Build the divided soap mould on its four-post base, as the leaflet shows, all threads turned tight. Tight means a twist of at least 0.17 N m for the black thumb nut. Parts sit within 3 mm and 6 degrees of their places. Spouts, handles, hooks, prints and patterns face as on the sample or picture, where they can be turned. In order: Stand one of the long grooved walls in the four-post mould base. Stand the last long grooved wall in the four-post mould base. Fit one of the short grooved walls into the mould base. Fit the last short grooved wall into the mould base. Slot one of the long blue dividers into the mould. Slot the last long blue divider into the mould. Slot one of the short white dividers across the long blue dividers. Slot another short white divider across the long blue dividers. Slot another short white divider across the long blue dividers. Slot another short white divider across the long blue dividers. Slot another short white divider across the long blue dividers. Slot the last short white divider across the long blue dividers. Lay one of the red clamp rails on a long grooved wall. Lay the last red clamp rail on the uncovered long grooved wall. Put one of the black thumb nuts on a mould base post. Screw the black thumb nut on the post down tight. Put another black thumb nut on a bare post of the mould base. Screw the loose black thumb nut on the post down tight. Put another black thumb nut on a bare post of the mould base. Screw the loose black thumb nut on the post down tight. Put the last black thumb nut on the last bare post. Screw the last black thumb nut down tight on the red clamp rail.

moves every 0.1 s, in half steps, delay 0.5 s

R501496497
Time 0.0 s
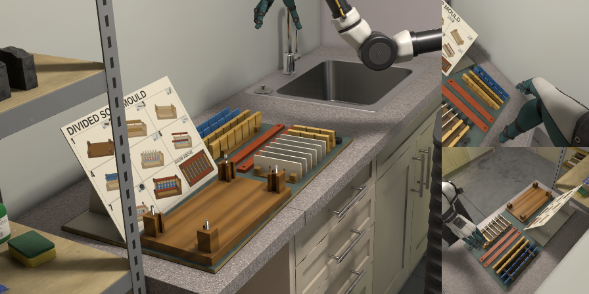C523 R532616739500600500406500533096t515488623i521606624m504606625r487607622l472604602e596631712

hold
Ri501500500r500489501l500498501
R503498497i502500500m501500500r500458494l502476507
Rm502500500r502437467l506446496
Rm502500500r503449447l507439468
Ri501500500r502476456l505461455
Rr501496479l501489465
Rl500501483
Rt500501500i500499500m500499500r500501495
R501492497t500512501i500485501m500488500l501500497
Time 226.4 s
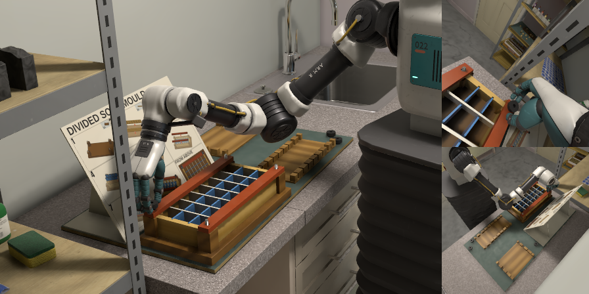C523 R451676592500600501464501407031t515524625i524570626m506570626r490541565l478539559e523654655

R504494498500482500500i500494500m500494500
Rt499501499i500499499m500494499
Rt499508498i500498499m500498498l500500499
Rt500509498r500500498l500500498
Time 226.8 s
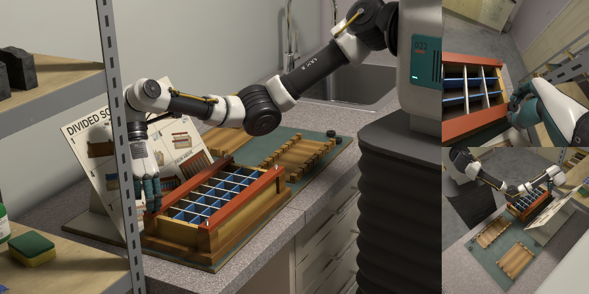C523 R451676592500600500532500405022t516527625i524565626m506565626r490541566l479539560e513644644

R501496502501518502500r500500497l500500497
R503496501501548502500t499506499i499497499
R503496501501578502500r500500497l500501498
R503496501500596500500
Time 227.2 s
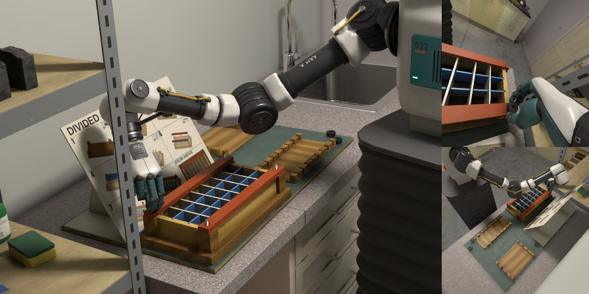C523 R451676592501600500545499411021t516526625i524561626m506561626r490541566l479539560e511641638

R503496501500604500500
R502496499500608500500
R502496499499608503500
R502496499499610503500
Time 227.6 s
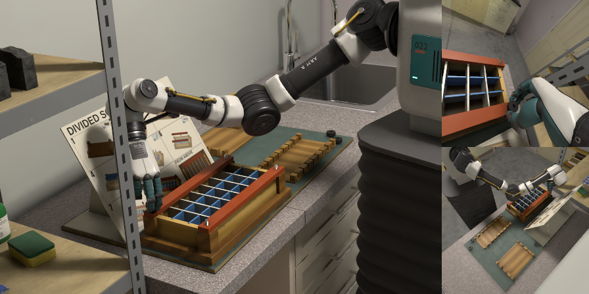C523 R451676592500600501525501403020t516528625i524562626m507563626r491541563l479539557e512643642

R502496499500612500500t501505499m500495499r499501499l500500499
R501496502500614500500
R501496502503614501500
R503496501503604501500
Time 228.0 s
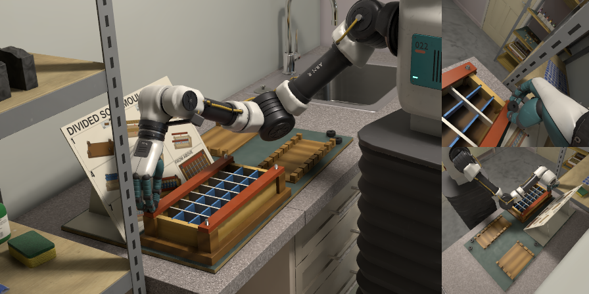C523 R451676592501600501454501411020t515528625i524562626m507564626r491541561l479540556e521653655

R503496501502586499500t500505499m499497499
R503496501502548499500t500502500i500499500m500499500
R503496501502506499500t500499500i500501500m500501500
R503496501502466499500t501497500i500504500m501503500
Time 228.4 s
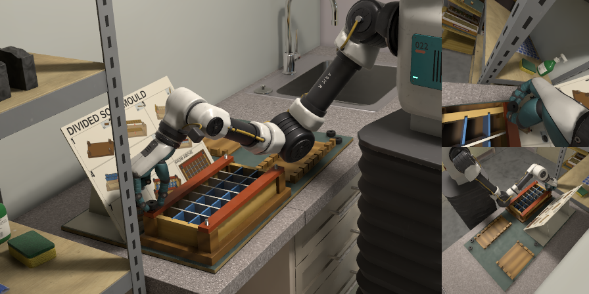C523 R451676592501600499409500459020t516528625i524562625m507563626r490541561l478540555e531663644

R503496501500440500500t501495500i500506500m500505500
R503496501500416500500t499495500i500507500m500507500r500500502l500500502
R504498498500398500500t499498499m499505499r500499503
R504498498500386500500t499501499i500502500m500502499r500498503
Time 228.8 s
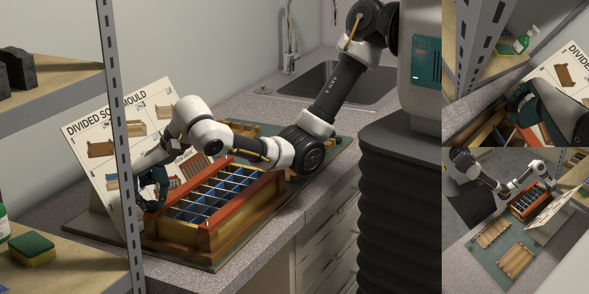C523 R451676592500600499401500517020t516527625i524562625m506563626r490542561l478540555e536664627

R504496498498384501500r500499503l500500502
R504494498497386499500
R504494498497390499500r500500502
R504494498497392499500l501500501
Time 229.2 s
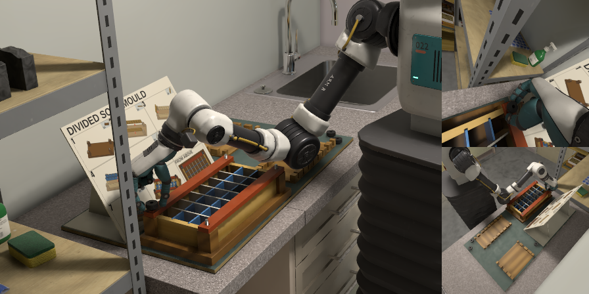C523 R451676592501600500402501481030t516523625i524568626m507568626r490541561l478540555e534664637

R504496498497390499500
R503496497497396499500t500504500i500494500m499495500l501499501
R505494496497410499500
R504494498500432500500t500504500i500494500m500495500
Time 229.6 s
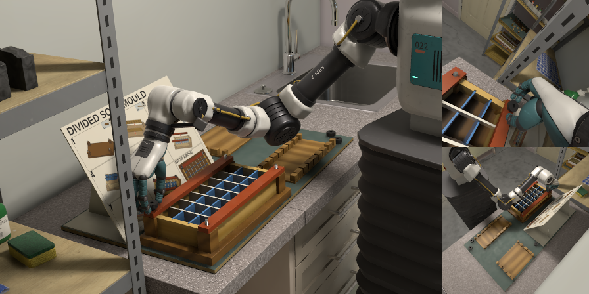C523 R451676592500600501451501413031t515523624i524570626m507570625r490540565l478540558e524656654

R504494500501464502500t500503500i500494500m500495500
Rt499498500i500499500m500495500
R503496503500498500500m500495500
Rt499502500i499496499m500499500
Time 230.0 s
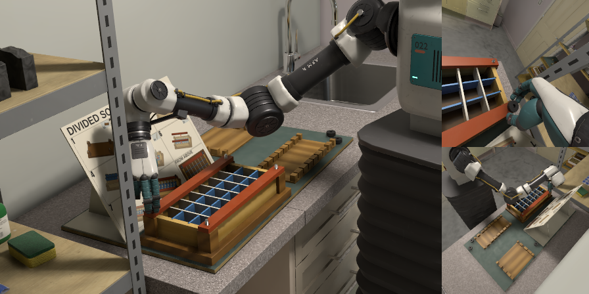C523 R451676592500600500522500403027t515525624i524567626m506568625r490540566l479539559e515646647

Rt500506499i499494499m500498499r500501498l500500499
Rr500500497l500500497
R503496501501502502500
R503496501501526502500m500498499r500500497
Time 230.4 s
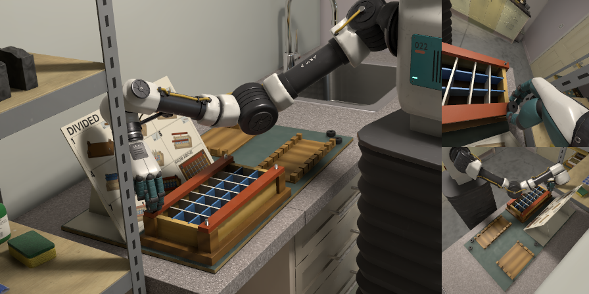C523 R451676592500600500544500410022t515526624i524563626m506562626r490540566l479539559e511641638

R503498501500558500500l500501498
R503498503500586500500r500501498
R503496503500602500500
R503496501500608500500
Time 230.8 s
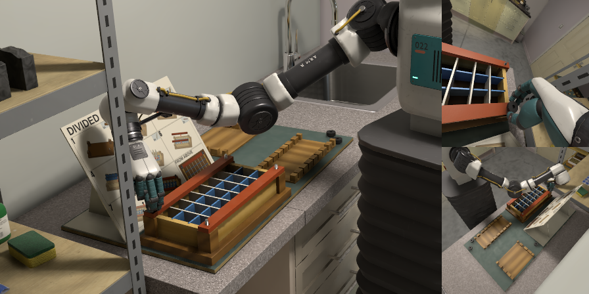C523 R451676592501600500545500410020t515527624i524562626m506562626r490540564l479539558e510640638

R503498501500608500500
R502498499501610502500
R503498501501612502500
R503498501501614502500
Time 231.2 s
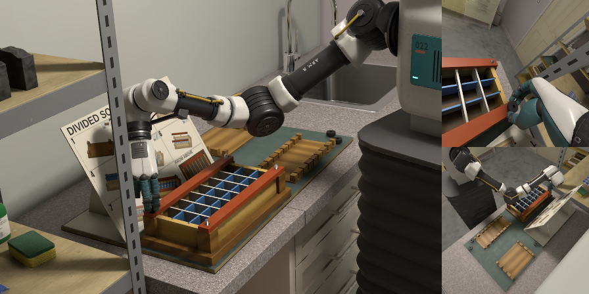C523 R451676592500600501503501400020t514528624i524562626m506563626r490540561l478540555e515646647

R503498501501614502500
R504496500501608502500
R504496500503600501500
R503496501502576499500t501502500i499497499m500499500
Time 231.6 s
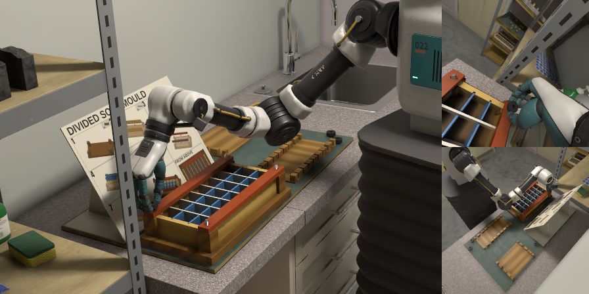C523 R451676592501600500434501425020t514528624i524562626m506563626r490541561l478540555e525656654

R504496500502536499500t500501500i500499500
R504496500503492501500t500499500i500502500m500502500
R503498501503456501500t500497500i500504500m500504500
R502498499500434500500t500494500i500508500m500507500r500500501
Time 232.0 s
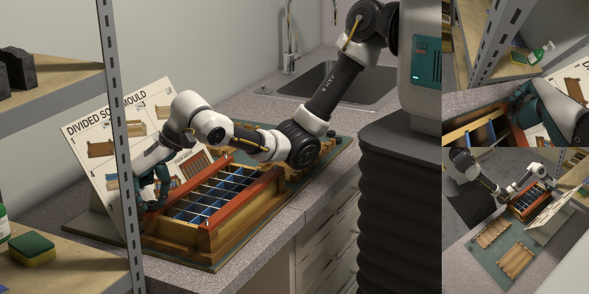C523 R451676592500600499401500484020t514527624i524562626m506562625r490541561l478540555e534664636

R502496499499412498500t501495500i500508499m500506500r500500502l500500502
R502494499499394498500t501499500i500504499l501499503
R504496498498386501500t501502500r500500502
R504496498498388501500i499499500r500500502l501499502
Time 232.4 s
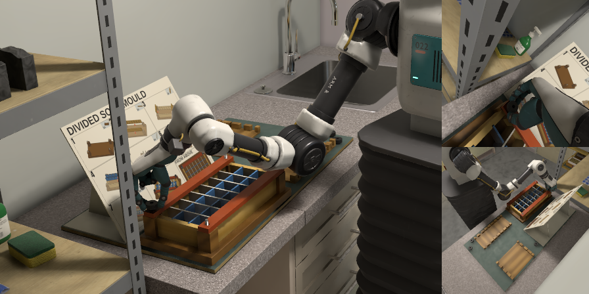C523 R451676592500600501400500509022t514527624i524564626m506564626r490541561l478540555e536664627

R504494498497390499500r500500502l500500502
R504494498497390499500r500500502
R503494497497390499500l500500501
R501494497497392499500t500501500i500499500m500498500
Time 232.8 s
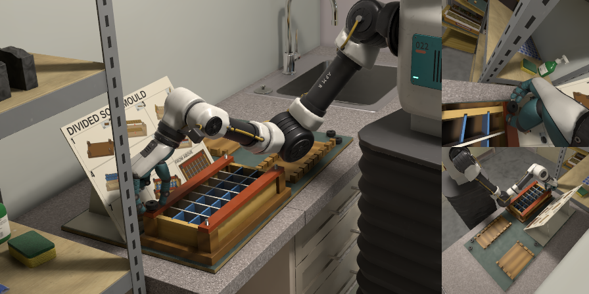C523 R451676592501600501410501457034t515522624i524571625m506570626r490541563l478540557e531662644

R503494497497400499500t500505500i500495500m500494500
R504494498498414501500
R504494498500442500500t500504500i500495500m500494500
R504494500500474500500t500499500i500495500m500494500
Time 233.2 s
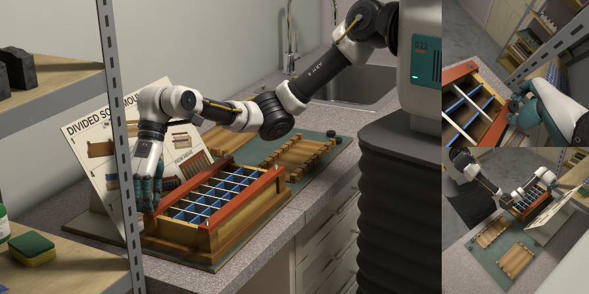C523 R451676592500600501475501403031t515524624i523570625m506570626r490540565l479539559e521652655

Ri500495500m500494500
Ri500494500m500494500
Rt500505499i500498499m500498498
R503496503500506500500t500507499m500498498r500500498l500500498
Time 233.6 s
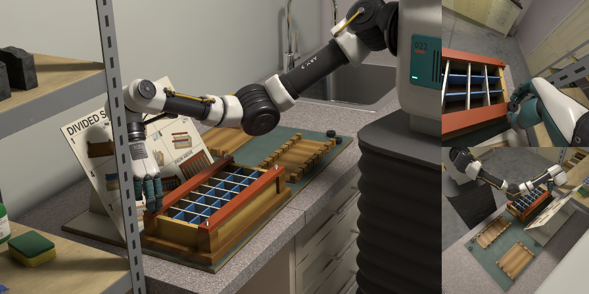C523 R451676592500600500538500408023t515527624i523566625m506565626r490540566l479539560e512643642

R502498504501536502500r500500497
R502496504501566502500t500505499l501500497
R503496503500590500500i499497499r500500497
R503496501500604500500r500501498l500501498
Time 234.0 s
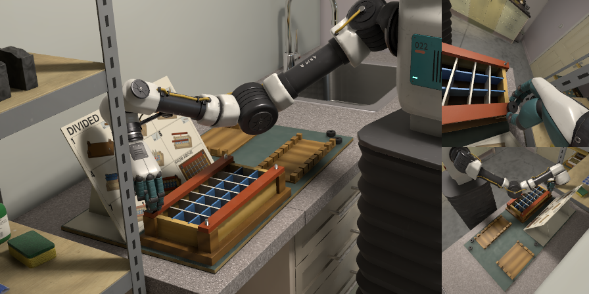C523 R451676592500600500544500410021t515525625i524562626m506560627r490540566l479539560e511641638

R502496499500608500500
R502496499501608502500
R502496499501610502500
R502496499499612503500
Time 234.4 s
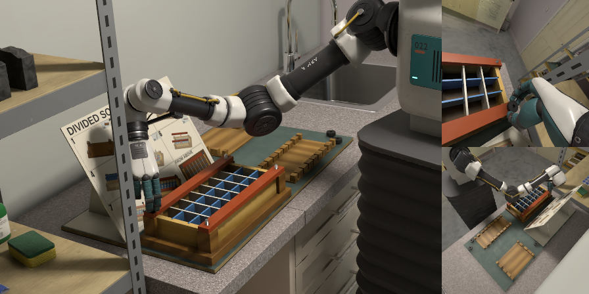C523 R451676592500600501516501401020t515528624i524564625m506562626r490540563l479539557e513645645

R503496501499614503500
R503496501501614502500
R503496501502606499500
R502496499502596499500
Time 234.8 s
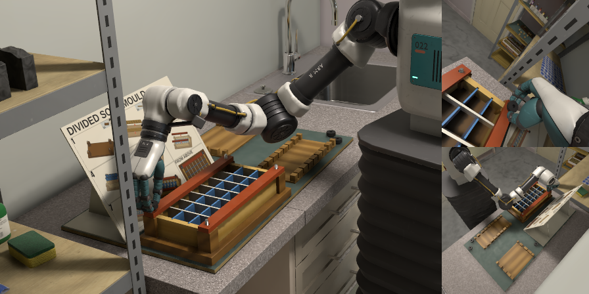C523 R451676592501600501452501412020t515528624i523563625m506562626r490541561l478540556e523654655

R502496499503564501500t501502500i500499500m500498500
R504496500503522501500t500501500i500501500m500501500
R504496500500480500500t501498500i500503500m500502500
R503496501500450500500t501496500i500505500m500504500
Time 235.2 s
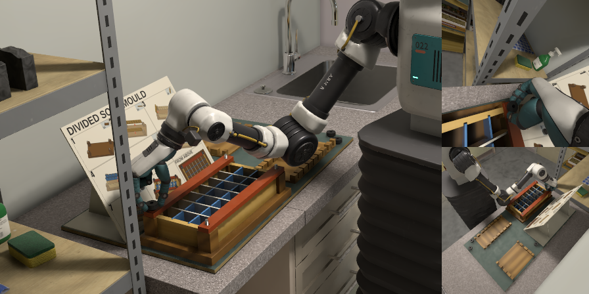C523 R451676592500600499402500481020t515527624i523563625m506562626r490541561l478540556e533664641

R502496499500426500500t500495500m500505500
R502496499500404500500t500498500i500503500m500506500
R504496498500392500500i500502500r500500502l500500502
R504496498500386500500t500501500
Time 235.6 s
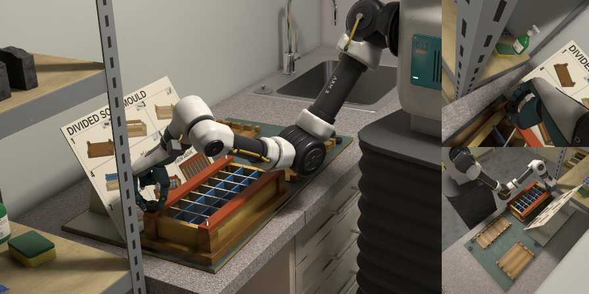C523 R451676592500600500401500515021t514527625i523564625m507563626r490541561l478540556e536664627

R504496498499386498500m500501499
R504496498497390499500r500500502l500500501
R504494498497392499500l500500501
R504494498497392499500r500500502
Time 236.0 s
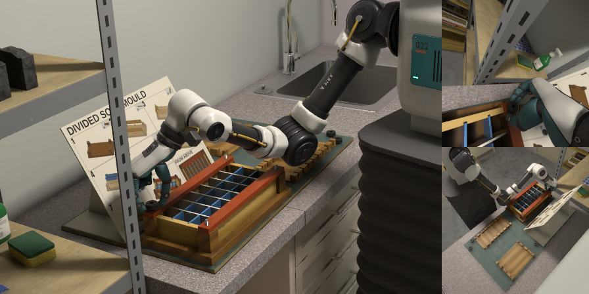C523 R451676592500600501408500461030t515523624i523568625m507568626r490541561l478540556e533664640

R501494497497394499500t500505500i500495500m500496500r500499502l501499502
R503496497497404499500
R504496498500420500500t500505500i500495500m500496500
R504494500500450500500t500505500i500495500m500496500
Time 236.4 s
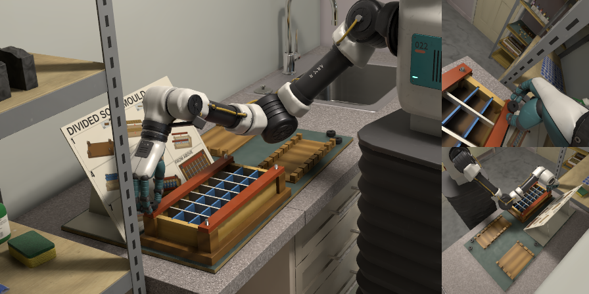C523 R451676592500600501462501407031t515524624i523569625m506570625r490541564l478540558e523654655

R504494500t499500500i500495500m500496500
Ri500494500m500496501
Rt499500499i500500499m500495500
Rt500508498i500497499m500499499r500500499l500500499
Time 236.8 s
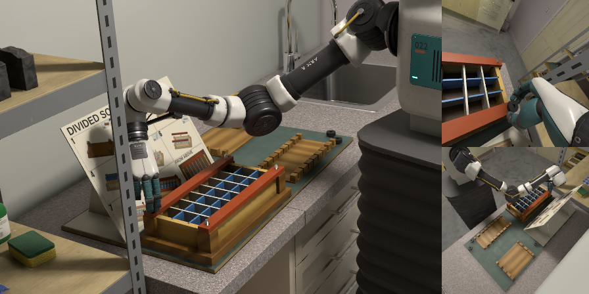C523 R451676592500600500524500403025t515527625i524566625m506567625r490540566l479539560e513645644

R503496501500514500500r500500497l500500498
R501496502501544502500l500500497
R503496501501576502500i499497499r500500497
R503496501500594500500m499497499r500501498l500501498
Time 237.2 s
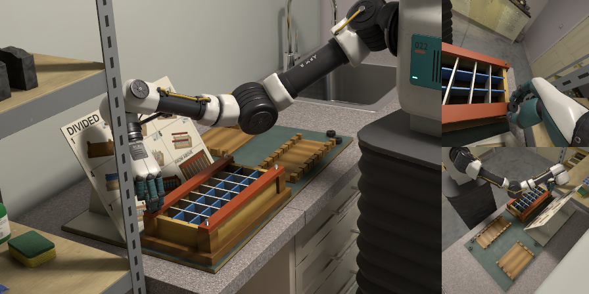C523 R451676592501600500545500410021t515526625i524562626m506563626r490540566l479539560e511641638

R502496499500604500500t501505499i499496499r500501498l500501498
R502496499500606500500
R502496499499608503500
R502496499499608503500
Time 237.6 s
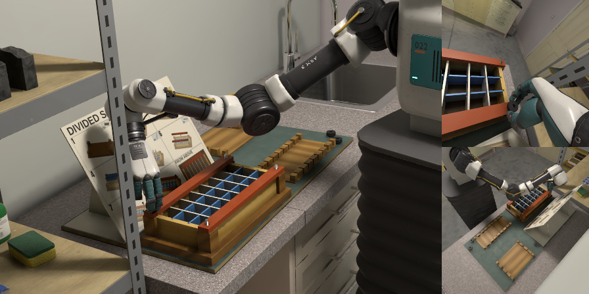C523 R451676592500600501533500406020t515528624i525563626m507564625r490540564l479539558e512643642

R502496499500610500500
R502496499500612500500
R500496500502612499500
R503496501503604501500
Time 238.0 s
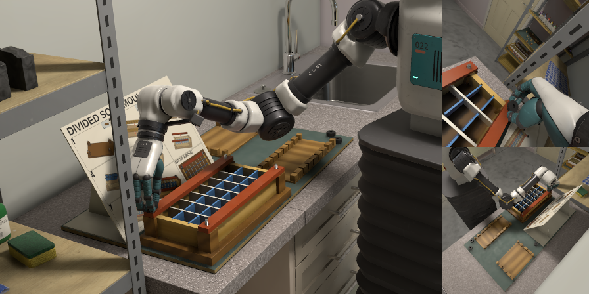C523 R451676592501600501456501410020t516528624i524563626m506564625r490541561l478540555e521652655

R503496501503590501500i499497499m500498499r500500499
R503496501503552501500t500502500i500499500m500499500
R503496501502510499500t500499500i500501500m500501500r500500501
R503496501502470499500t501497500i500503500m500503500r500500501
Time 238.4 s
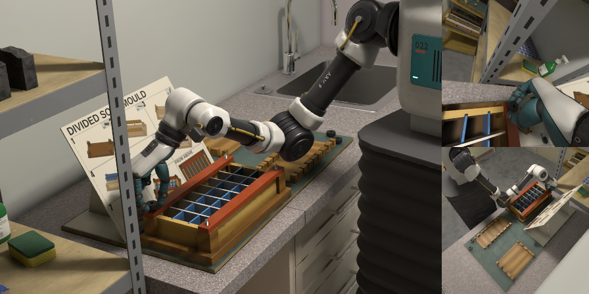C523 R451676592500600499406500466020t515528625i524562626m506563625r490541561l478540555e531662645

R503496501502444499500t501496500i500505500m500505500
R503498501500420500500t500496500i500508500m500505500r500500502l500500502
R502496499500400500500t499498500i500505500
R504496498500388500500t499500500
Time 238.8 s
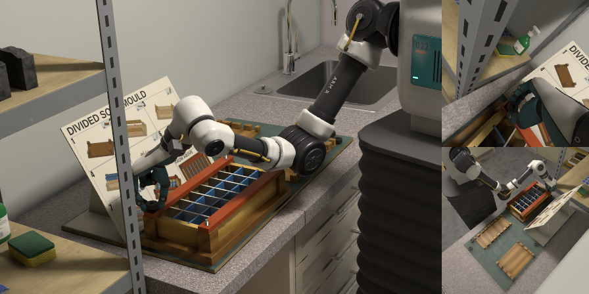C523 R451676592500600500401500515021t515527625i524562626m506564625r491541561l478540555e536664627

R504496498499388498500r499500502l500500502
R504496498497388499500
R504496498497390499500r500500502
R503494497497390499500
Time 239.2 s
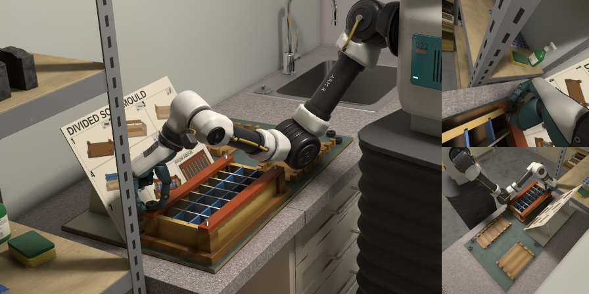C523 R451676592500600501402500482029t516524625i524567626m506568625r491541562l478540556e534664637

R503494497499392498500r500499501l501499501
R503494497497396499500t500507499i500493499m500495500
R504496498497408499500
R504496500500430500500t500506500
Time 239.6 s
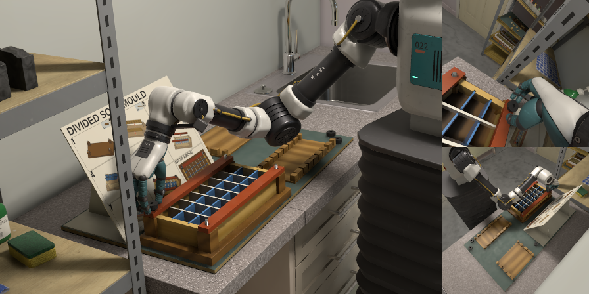C523 R451676592500600501450501413031t515523625i524570626m506569625r490541565l478540558e525656654

R504496500500460500500t500499500m500495500
Ri499500500
Rm500495500
Rt500502500m501500500
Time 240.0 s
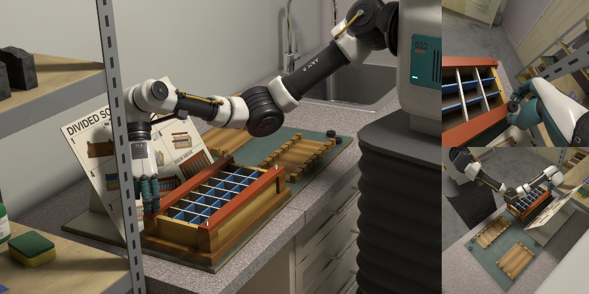C523 R451676592500600500521500402025t515526624i524566625m506567625r490540566l479539559e515646647

Rt500506499i500498500m500498499r500501499l500500499
R503496501500524500500r500500497l500500498
R503496501500556500500l500500497
R503496503501582502500i500497499m500497499r500500497
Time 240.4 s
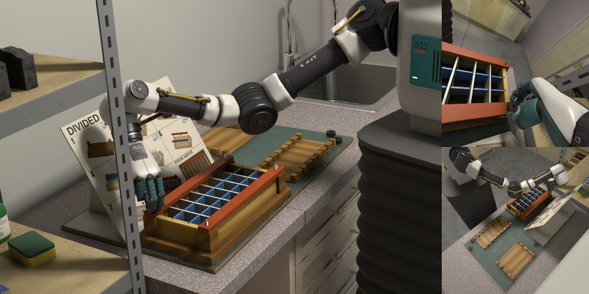C523 R451676592500600500545500411022t515527624i524565625m506562626r490540566l479539559e510641638

R504496500501598502500l500501498
R504496500500604500500r500501498
R504496498500608500500
R502496499500608500500
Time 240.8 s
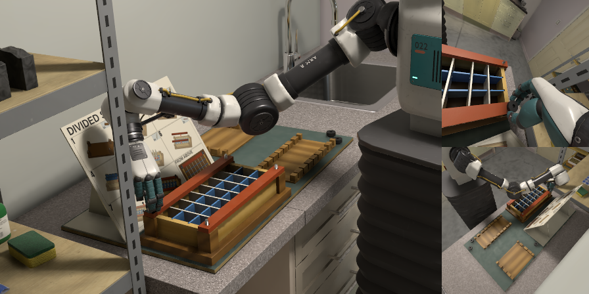C523 R451676592501600500535500406020t515528624i524564626m506562625r490540564l479539558e511642639

R502496499499610503500
R502496499501614502500t503504500l501500499
R502496499501612502500
R502496499503610501500
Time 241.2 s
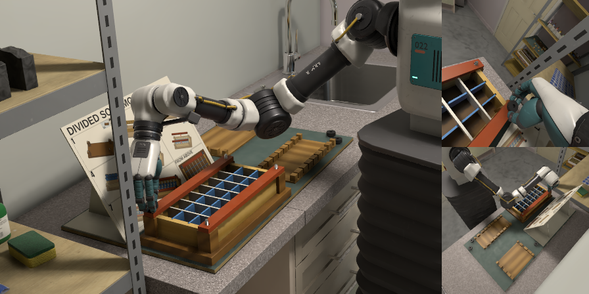C523 R451676592501600501478501403019t514529624i524564625m506563626r490540562l478540556e519651654

R504496498503600501500
R504496498503582501500t501504499i499499500m500499500
R502496499503540501500t500501500i500499500
R502496499502496499500t500499500i500501500m500502500
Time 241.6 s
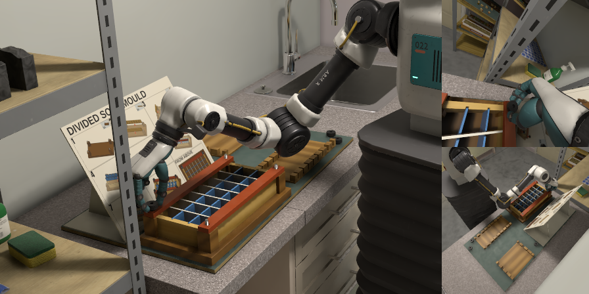C523 R451676592501600500416500445020t515528624i524564625m506562626r490541561l478540555e530661649

R502496499502460499500t500497500i500504500m500504500
R502496499500436500500t501495500i500506500m500507500
R503498501500414500500t500496499i500504500m500507500r500500502l500500502
R504496498500398500500t500498500i500502500l500499503
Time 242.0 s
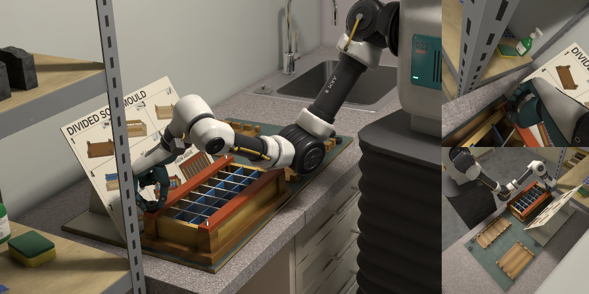C523 R451676593500600499401500515020t515528625i524564625m506562626r490541561l479540555e536664629

R504496498500390500500t500501500m500502500r500500502
R504496498500388500500t500501500r500500502l500499502
R504496500499388498500r500500502l500500502
R504494498497390499500r500500502
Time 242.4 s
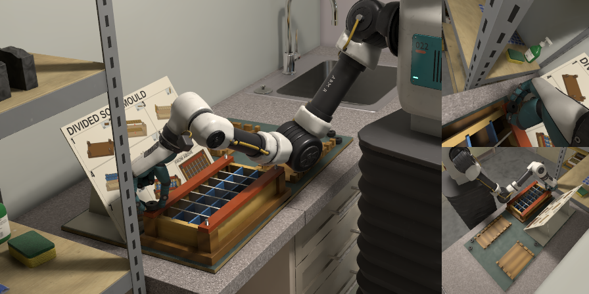C523 R450676592500600500401500484029t515524625i524568625m506567626r490541561l479540555e535664634

R503494497497392499500
R501494497497392499500
R503496497499400498500t500506500i500495500m500494500
R504496498500414500500
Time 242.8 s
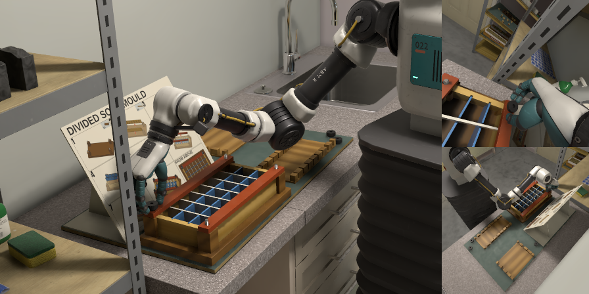C523 R451676592500600501432501427031t515523625i524569625m506570626r490541564l479539558e527658652

R506496499500438500500i500495500m500494500
R504494500t499500500i500495500m500494500
R504494500500492500500i500495500m500494500
R503496501i500497500m500497499
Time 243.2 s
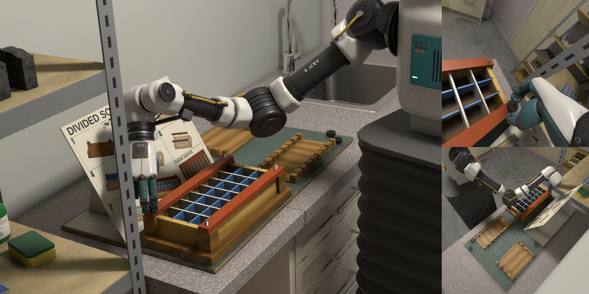C523 R451676592500600500510500401031t515524625i524569625m506570626r490541566l478539559e516648650

Rt500508498i499499499
Rr500500498l501500498
Rt500509498i499498499m500497499r500500497
R504496500500504500500t500513497i499495499m500494498l501500497
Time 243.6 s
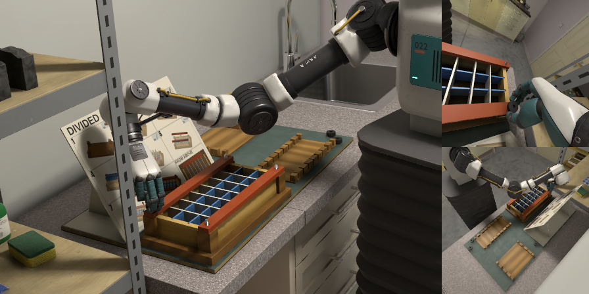C523 R451676592501600500544500410021t516526625i524563626m506562626r490541566l478539559e511641638

R504496500500510500500t501517495i499492497m500492496r500500497
R504496500501526502500t501517495i499491497m500491496r500500497l500500498
R504498500501544502500t501518495m499491496l500500498
R504500500500566500500t501519495r500500497l500501498
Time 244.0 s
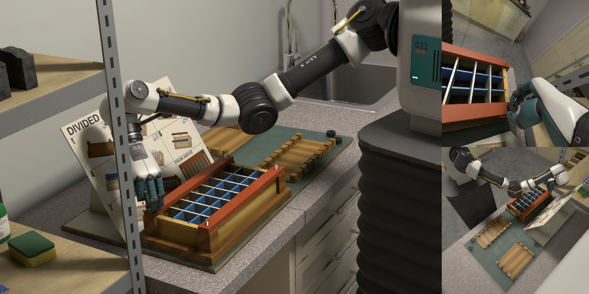C523 R451676592501600500544500410020t516528625i524563625m506562626r490541565l479539558e510641637

R503500501498584501500t502519494m499490496l501501498
R503502501498592501500t502521493i498490497m500489495r500501497l500501498
R502502499500592500500t503523492i498489497m500488495l500501498
R502502499500582500500
